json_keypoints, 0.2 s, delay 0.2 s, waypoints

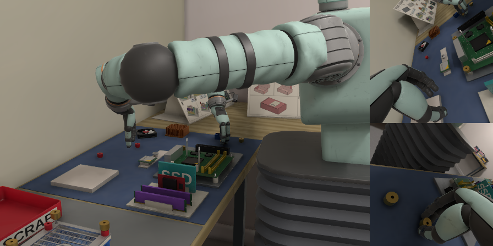R 338 -310 15, 0 0 -100, -42 91 0, 11, tips 13 26 104, 20 48 105, 6 51 105. L 497 99 130, 0 0 -100, -35 94 0, 28, tips 13 -19 105, 20 -60 106, 6 -59 105. Base. Camera 82 979 449, 28 -92 -27, -96 -29 0
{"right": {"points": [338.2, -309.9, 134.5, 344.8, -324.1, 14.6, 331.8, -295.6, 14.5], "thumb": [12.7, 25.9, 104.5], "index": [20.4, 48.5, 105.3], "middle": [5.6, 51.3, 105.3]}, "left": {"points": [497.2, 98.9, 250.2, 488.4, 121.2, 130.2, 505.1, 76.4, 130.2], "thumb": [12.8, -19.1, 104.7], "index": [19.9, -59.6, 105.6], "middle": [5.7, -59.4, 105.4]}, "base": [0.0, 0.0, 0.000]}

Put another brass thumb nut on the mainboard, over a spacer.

{"right": {"points": [337.0, -307.3, 147.7, 341.3, -316.4, 27.7, 333.0, -298.2, 27.7], "thumb": [13.3, 30.2, 103.6], "index": [20.0, 45.2, 104.5], "middle": [5.5, 48.2, 104.8]}, "left": {"points": [497.0, 98.8, 250.2, 488.1, 121.7, 130.2, 505.3, 76.1, 130.1], "thumb": [13.1, -18.4, 105.0], "index": [19.6, -60.0, 105.9], "middle": [5.6, -59.5, 105.3]}, "base": [-0.1, -0.2, 0.000]}
